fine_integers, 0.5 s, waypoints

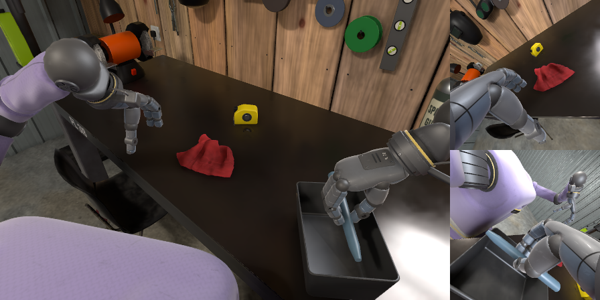R 381 -341 1036, -2 14 -99, -14 98 14, 10, tips 17 20 106, 26 45 107, 7 45 107. L 475 48 1080, 0 0 -100, -100 0 0, 83, tips 17 11 104, 26 -92 107, 7 -92 107. Camera 59 -247 1382, 77 22 -59, 25 -97 -4
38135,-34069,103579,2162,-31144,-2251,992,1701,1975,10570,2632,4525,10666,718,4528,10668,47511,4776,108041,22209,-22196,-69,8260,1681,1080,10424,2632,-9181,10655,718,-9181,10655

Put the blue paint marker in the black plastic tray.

38980,-33666,96964,-876,-31380,-1862,0,1816,4685,9670,2632,2850,9690,718,3443,10165,47495,4764,108046,22205,-22196,-72,8260,1681,1080,10424,2632,-9181,10655,718,-9181,10655
